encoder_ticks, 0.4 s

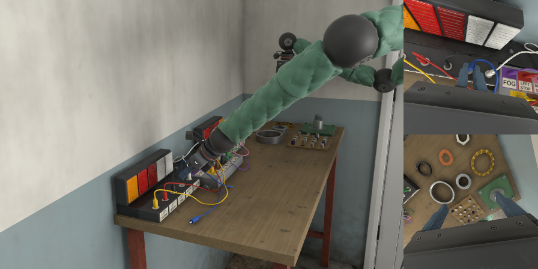R joints 50 6 -36 79 34 -116 39, 888 6 255, 0 0 -100, 0 -100 0, 110. L joints 55 83 -93 86 25 -21 81, 693 852 79, 65 28 -70, 38 -92 0, 12. Torso joints 900. Camera -274 1626 604, 71 -64 -30, -67 -74 -3
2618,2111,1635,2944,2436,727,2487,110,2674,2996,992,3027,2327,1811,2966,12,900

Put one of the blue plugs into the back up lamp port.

2618,2111,1635,2943,2436,727,2487,110,2659,2981,996,3005,2323,1827,2978,0,900
